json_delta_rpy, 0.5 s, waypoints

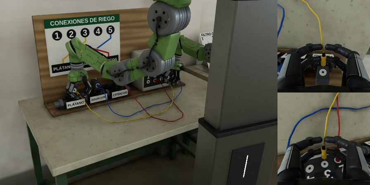R 606 -83 67, -5 28 -96, -16 95 28, 4, tips 18 -10 131, 18 10 131, -18 13 131, -18 -13 131. L 508 456 108, 0 0 -100, -20 98 0, 5, tips 19 10 131, 18 -11 131, -18 -13 131, -18 13 131. Base. Camera -801 646 704, 85 -33 -40, -36 -93 1

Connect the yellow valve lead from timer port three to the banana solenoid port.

{"right": {"position": {"x": 9.8, "y": 2.0, "z": 0.5}, "thumb": {"thumb_x": 0.0, "thumb_y": -0.1, "thumb_z": 0.0}, "index": {"index_x": 0.0, "index_y": 0.0, "index_z": 0.1}, "middle": {"middle_x": 0.0, "middle_y": -16.1, "middle_z": -9.0}, "ring": {"ring_x": 0.0, "ring_y": 15.5, "ring_z": -9.0}}, "left": {"position": {"x": 10.5, "y": 2.4, "z": 2.5}, "rotation": {"roll": -0.1, "pitch": 0.1, "yaw": -0.5}, "thumb": {"thumb_x": 0.0, "thumb_y": 0.1, "thumb_z": 0.0}, "middle": {"middle_x": 0.0, "middle_y": 15.0, "middle_z": -8.1}, "ring": {"ring_x": 0.0, "ring_y": -14.6, "ring_z": -8.6}}}
